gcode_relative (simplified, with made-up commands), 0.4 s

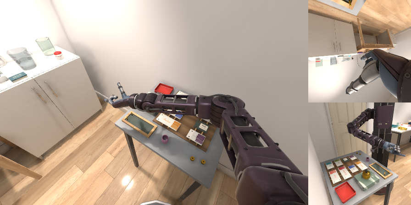R 599 98 984, 79 55 26, -30 72 -62, 61, tips 13 -11 103, 13 89 104, 5 36 63, -9 33 56, -18 33 50. Base. Head -10 47. Camera 130 -16 1387, 68 -12 -73, -17 -99 0

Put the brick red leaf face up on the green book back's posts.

G91 G1 X25.9 Y-51.8 Z-14.8 A11.1 B3.0 C-9.6 S60.6
